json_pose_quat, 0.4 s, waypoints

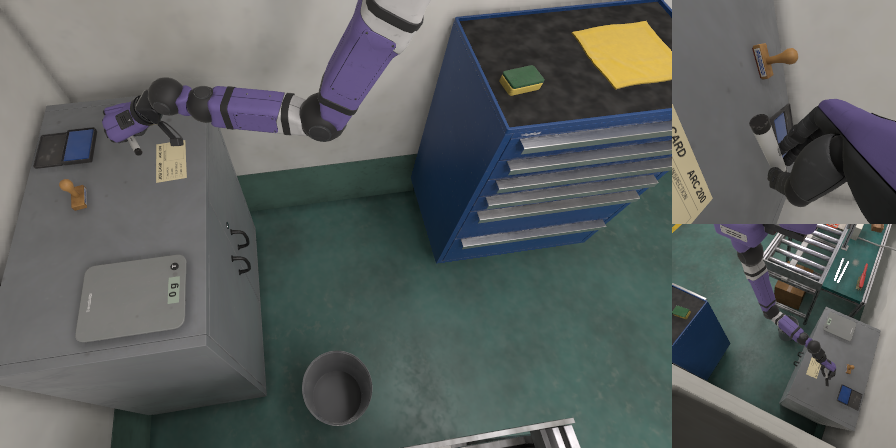R 599 -201 976, 25 -56 -79, 94 34 6, 11, tips 15 34 121, 21 61 122, 4 60 123, -12 55 119, -28 57 108. Camera 194 557 1762, -7 -48 -87, -99 15 0
{"arm": {"position": [0.599, -0.201, 0.976], "rotation": [0.279, 0.551, 0.769, -0.161], "gripper": 0.011, "thumb": [0.015, 0.034, 0.121], "index": [0.021, 0.061, 0.122], "middle": [0.004, 0.060, 0.123], "ring": [-0.012, 0.055, 0.119], "little": [-0.028, 0.057, 0.108]}}

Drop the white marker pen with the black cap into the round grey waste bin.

{"arm": {"position": [0.535, -0.123, 1.003], "rotation": [0.297, 0.478, 0.814, -0.143], "gripper": 0.000, "thumb": [0.016, 0.046, 0.117], "index": [0.020, 0.053, 0.120], "middle": [0.004, 0.055, 0.121], "ring": [-0.012, 0.053, 0.119], "little": [-0.028, 0.055, 0.108]}}
